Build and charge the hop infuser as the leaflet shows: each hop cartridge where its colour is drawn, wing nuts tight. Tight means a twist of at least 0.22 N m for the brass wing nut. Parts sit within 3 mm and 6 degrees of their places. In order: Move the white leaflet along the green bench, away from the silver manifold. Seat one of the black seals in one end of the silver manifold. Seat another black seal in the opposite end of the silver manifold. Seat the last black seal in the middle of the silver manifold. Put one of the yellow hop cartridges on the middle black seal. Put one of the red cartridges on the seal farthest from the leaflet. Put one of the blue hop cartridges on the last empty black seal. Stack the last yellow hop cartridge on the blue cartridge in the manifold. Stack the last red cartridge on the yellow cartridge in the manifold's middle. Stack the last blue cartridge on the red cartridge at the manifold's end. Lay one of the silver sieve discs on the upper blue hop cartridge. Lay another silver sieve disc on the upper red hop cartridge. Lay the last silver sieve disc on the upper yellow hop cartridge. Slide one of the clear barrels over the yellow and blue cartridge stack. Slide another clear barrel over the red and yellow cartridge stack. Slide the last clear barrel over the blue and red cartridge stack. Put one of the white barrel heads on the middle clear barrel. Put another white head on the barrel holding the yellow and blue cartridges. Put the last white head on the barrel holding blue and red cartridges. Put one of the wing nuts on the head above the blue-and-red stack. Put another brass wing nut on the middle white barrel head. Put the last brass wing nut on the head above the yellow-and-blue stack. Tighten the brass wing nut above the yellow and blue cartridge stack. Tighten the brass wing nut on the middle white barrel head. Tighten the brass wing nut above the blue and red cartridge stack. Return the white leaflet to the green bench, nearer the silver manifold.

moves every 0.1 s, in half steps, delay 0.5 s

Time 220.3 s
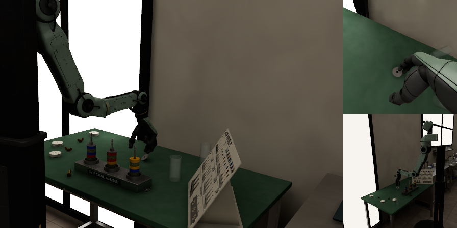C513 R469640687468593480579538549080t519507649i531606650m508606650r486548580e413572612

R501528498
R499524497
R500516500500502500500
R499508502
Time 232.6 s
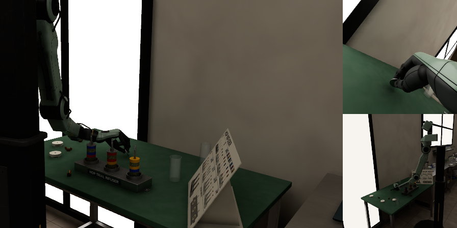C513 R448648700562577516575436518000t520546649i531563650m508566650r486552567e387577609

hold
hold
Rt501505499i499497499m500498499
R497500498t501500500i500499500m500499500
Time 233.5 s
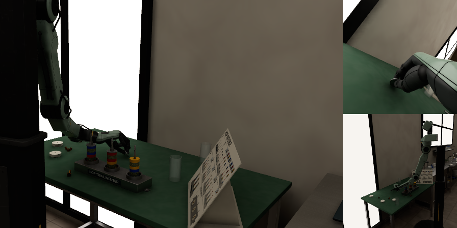C513 R448650700562577516575436518000t520546649i531563650m508566650r486552567e387577611

R475496494t500493500i499510500m500508500r500498505
R482496495t500491500i499512500m500510500r500499506
R489496498t500491499i499512499m500511500r500499506
R496498500m500507500r500499506
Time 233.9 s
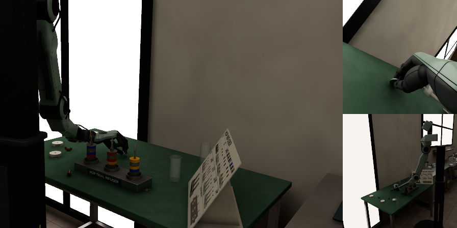C513 R444650699562577516575436518002t520544649i532565651m508567650r486552567e386577609

Ri500503500m500502500r500498505
R500500500r500498504
hold
Rt500498500i500502499m500502500
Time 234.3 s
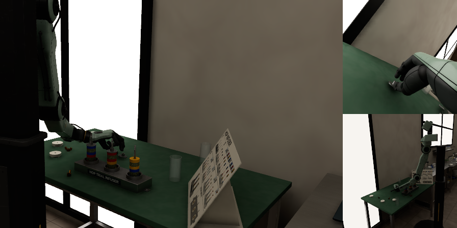C513 R439649698562577516575436518017t520538649i531574651m508575650r486550572e385578607

R500494500t500495500i500505499m500505500r500500501
R500488500i500505500
R500482500
R501480498
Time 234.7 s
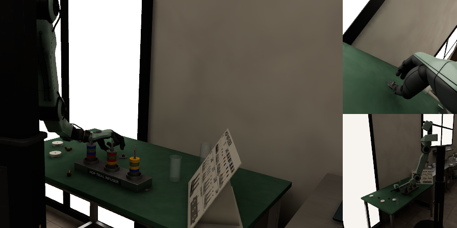C513 R439649698562577516575436518030t520532648i531581650m508581650r486548579e384578607

R501484498499500502500
R503490499497498508500
R506488502496496517500
R511486502494494525500
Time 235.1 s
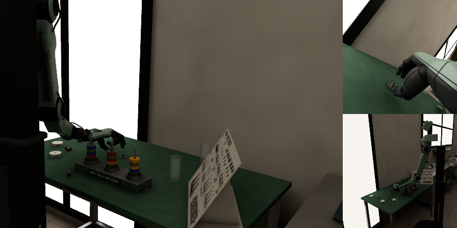C513 R439647698562577516575436518039t520527648i531585650m508585650r486548580e384578606

R517486504492492528500
R524490503489492531500
R525496506491492532500
R525502506489490531500
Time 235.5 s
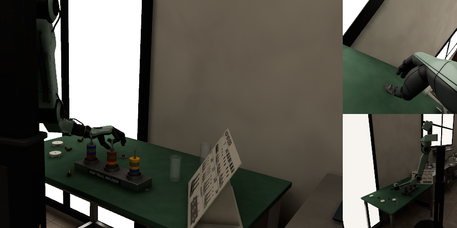C513 R439644698558580515578440520040t520527648i531586650m508586650r486548580e385579602

R523508505488490533500
R518510505488492533500
R515512503489492528500
R512512503489494524500
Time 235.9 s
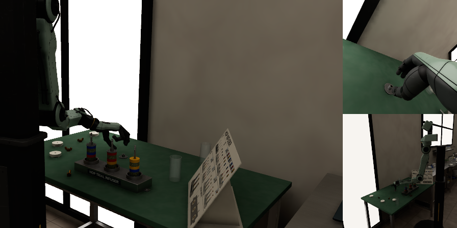C513 R442642699537592512588461528040t520527648i531586650m508586650r486548580e387580596

R508510503493496519500
R503506502495496511500
hold
hold
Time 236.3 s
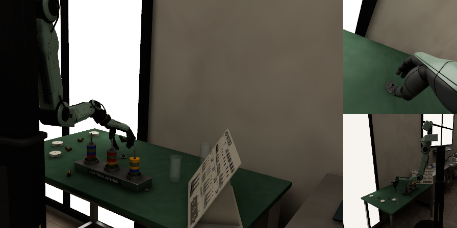C513 R446644699513599505592486536040t520527648i531586650m508586650r486548580e391580598

hold
hold
hold
R500512500t500503500i500496500m500497500
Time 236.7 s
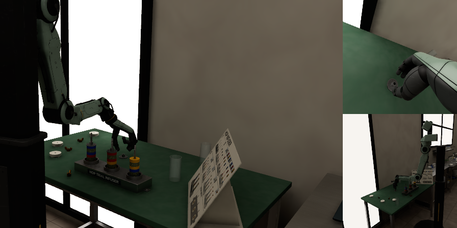C513 R446646700500600500592500540040t520527648i531586650m508586650r486548580e394579602

R500524500t500505500i500495500m500495500
R500528500i500495500
R500528500t500503500i500495500m500495500
R500522500t500503500i500495500m500495500
R500512500i500495500m500495500
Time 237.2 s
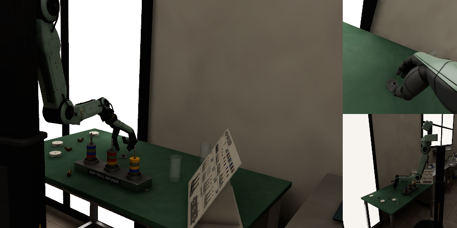C513 R446646700501600500592499540040t520527648i531586650m508586650r486548580e394579602

Rt500503500i500494500m500495500
R500502500t500503500i500494500m500495500
Rt499503500i500494500m500495500
R500500500t499503500i500494500m500495500
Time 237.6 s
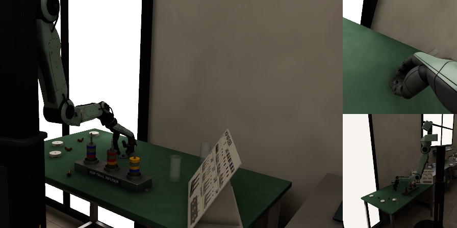C513 R446652700501600500592499540029t520532648i531580650m508580650r486548580e394579603

Rt500504500i500494500m500495500
Rt500504500i500494500m500495500
Rt500504500i500494499m500495500
Rt500504500m500495500
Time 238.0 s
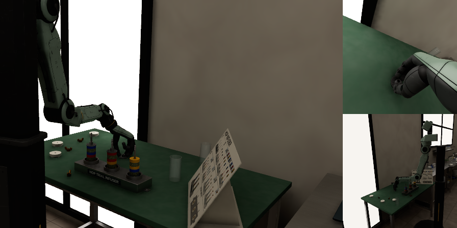C513 R446654700501600500592499540020t520535648i531573650m508574650r486548580e394578603

Rt500503499i499498499m500499499
Rt501507498i499497499m500498498r500500497
Rt501511497i498495498m499496497r500500496
Rt501511497i499494498
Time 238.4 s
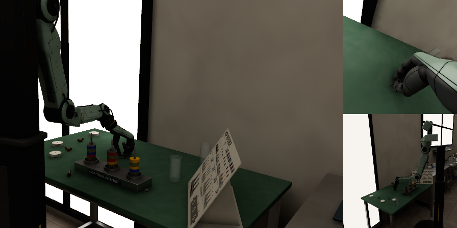C513 R447654700501600500592499540009t520539648i531566651m508568650r486548580e394578603

Rt501511497i499493498m499494498r500500496
R500498500
R500492500m500495498r500500497
R500480500r500501497
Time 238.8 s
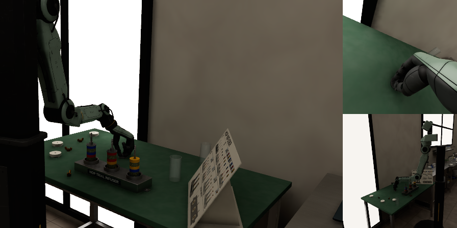C513 R446654700501600500592499540006t520540648i531564650m508566650r486548577e394578603

R500464500
R500452500r500501497
R500452500
R500458500499500502500r500501497
